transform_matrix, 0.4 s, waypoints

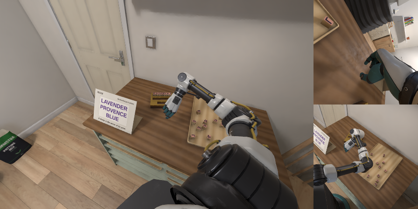R 379 -423 932, 33 19 -92, -50 87 0, 18, tips 15 24 124, 15 70 125, 6 43 74, -10 41 66, -22 39 59. Base. Head -40 42. Camera 67 -60 1470, 55 -47 -69, -64 -77 1
matrix: -0.802 -0.498 0.330 0.379 -0.459 0.867 0.192 -0.423 -0.382 0.002 -0.924 0.932; gripper: 0.018; thumb: 0.015 0.024 0.124; index: 0.015 0.070 0.125; middle: 0.006 0.043 0.074; ring: -0.010 0.041 0.066; little: -0.022 0.039 0.059
base: 0.000 0.000 0.000
head: -0.698 0.740

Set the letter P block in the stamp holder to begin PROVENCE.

matrix: -0.615 -0.735 0.286 0.346 -0.667 0.678 0.309 -0.413 -0.421 0.000 -0.907 0.928; gripper: 0.017; thumb: 0.015 0.025 0.124; index: 0.014 0.070 0.125; middle: 0.006 0.043 0.073; little: -0.021 0.039 0.060
base: 0.000 0.000 0.001
head: -0.695 0.739
